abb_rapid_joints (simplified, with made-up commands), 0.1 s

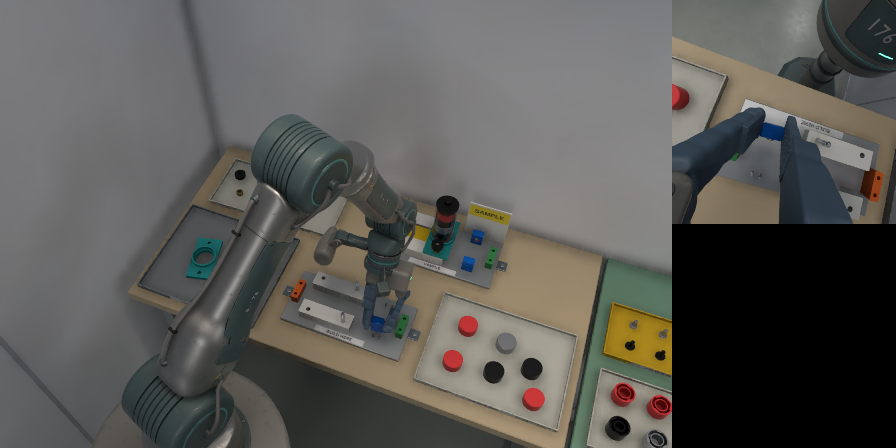R joints 9 40 112 -12 52 -14, 428 -102 74, -41 -10 -91, -24 97 0, 25. Torso joints 249. Base. Camera -148 -421 1261, 50 35 -79, 55 -84 -2
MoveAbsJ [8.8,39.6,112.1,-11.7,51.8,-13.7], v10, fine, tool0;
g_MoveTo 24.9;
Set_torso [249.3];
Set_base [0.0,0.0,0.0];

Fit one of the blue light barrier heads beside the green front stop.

MoveAbsJ [9.5,41.6,112.0,-11.1,50.0,-11.8], v150, fine, tool0;
g_MoveTo 0.3;
Set_base [0.2,0.1,0.0];
